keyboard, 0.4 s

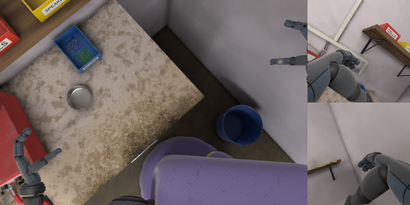R 339 641 249, -89 25 38, 27 -40 88, 83, tips 17 -11 104, 26 92 107, 7 92 107. L -319 723 -11, 52 18 84, 82 17 -54, 83, tips 17 11 104, 26 -92 107, 7 -92 107. Camera 1003, 0 99 14, 100 0 0

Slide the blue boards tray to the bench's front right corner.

R> r1 w1 L> r1
